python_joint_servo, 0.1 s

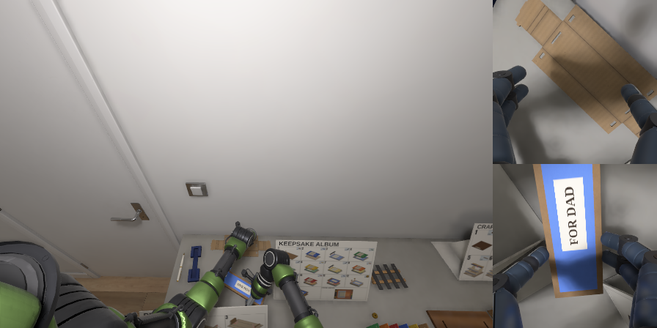R joints -29 2 78 40 -103 41, 350 43 93, 1 26 -96, 96 -26 -6, 58, tips 0 -38 145, 12 37 146, -12 37 146. L joints -15 8 69 0 -43 146, 551 143 70, 8 35 -93, 74 -65 -19, 110, tips 0 64 145, 12 -63 147, -12 -63 147. Torso joints 831. Base. Camera 116 17 1043, 72 15 -67, 20 -98 0
right.servo_j([-0.510, 0.035, 1.368, 0.692, -1.804, 0.712])
right.gripper.move(0.058)
right.move_thumb(0.000, -0.038, 0.145)
right.move_index(0.012, 0.037, 0.146)
right.move_middle(-0.012, 0.037, 0.146)
left.servo_j([-0.270, 0.140, 1.200, -0.001, -0.752, 2.544])
left.gripper.move(0.110)
left.move_thumb(0.000, 0.064, 0.145)
left.move_index(0.012, -0.063, 0.147)
left.move_middle(-0.012, -0.063, 0.147)
torso.move(0.831)
base.move(0.000, 0.000, 0.000)

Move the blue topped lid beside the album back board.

right.servo_j([-0.325, -0.140, 1.606, 0.714, -1.845, 0.751])
right.gripper.move(0.043)
right.move_thumb(0.000, -0.031, 0.144)
right.move_index(0.012, 0.031, 0.145)
right.move_middle(-0.012, 0.031, 0.145)
left.servo_j([-0.361, 0.206, 1.072, -0.118, -0.635, 2.729])
left.move_thumb(0.000, 0.064, 0.146)
